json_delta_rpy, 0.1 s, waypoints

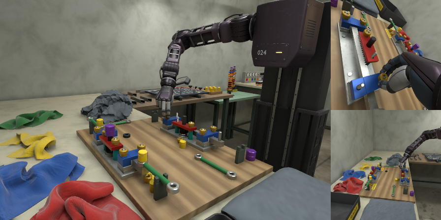R 388 -248 91, 0 1 -100, 76 64 0, 14, tips 13 26 104, 20 52 106, 6 53 105, -9 36 47, -18 35 43. Base. Camera 873 403 319, -57 -78 -25, -81 58 3

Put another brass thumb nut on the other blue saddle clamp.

{"arm": {"position": {"x": 0.3, "y": 1.5, "z": -0.5}, "rotation": {"roll": 0.3, "pitch": -0.2, "yaw": -36.4}, "grip": 0.00, "thumb": {"thumb_x": 2.8, "thumb_y": 14.6, "thumb_z": -4.8}, "index": {"index_x": -1.8, "index_y": -9.1, "index_z": -2.9}, "middle": {"middle_x": -0.5, "middle_y": -7.4, "middle_z": -3.3}, "ring": {"ring_x": -0.2, "ring_y": 0.2, "ring_z": -0.4}, "little": {"little_x": 0.6, "little_y": -0.9, "little_z": 0.0}}, "base": {"forward": 0.0, "left": 0.4, "turn_left": 0.0}}
